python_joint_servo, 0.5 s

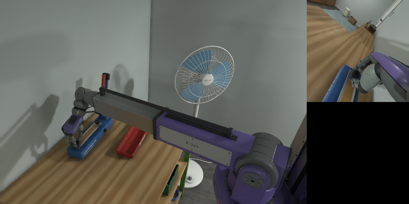R joints 30 86 298 37 -91 -98, 769 -281 83, 0 0 -100, 39 92 0, 22, tips 14 28 121, 25 65 123, 6 66 123, -8 29 65, -17 31 56. Torso joints 646. Base. Camera 385 493 860, 3 -83 -56, -100 -6 4
arm.servo_j([0.526, 1.505, 0.298, 0.648, -1.584, -1.716])
arm.gripper.move(0.022)
arm.move_thumb(0.014, 0.028, 0.121)
arm.move_index(0.025, 0.065, 0.123)
arm.move_middle(0.006, 0.066, 0.123)
arm.move_ring(-0.008, 0.029, 0.065)
arm.move_little(-0.017, 0.031, 0.056)
torso.move(0.646)
base.move(0.000, 0.000, 0.000)

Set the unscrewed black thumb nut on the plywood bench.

arm.servo_j([0.491, 1.494, 0.197, 0.479, -1.011, -0.860])
arm.gripper.move(0.029)
arm.move_thumb(0.015, 0.026, 0.122)
arm.move_index(0.023, 0.071, 0.122)
arm.move_middle(0.006, 0.069, 0.123)
arm.move_ring(-0.008, 0.031, 0.074)
arm.move_little(-0.017, 0.031, 0.068)
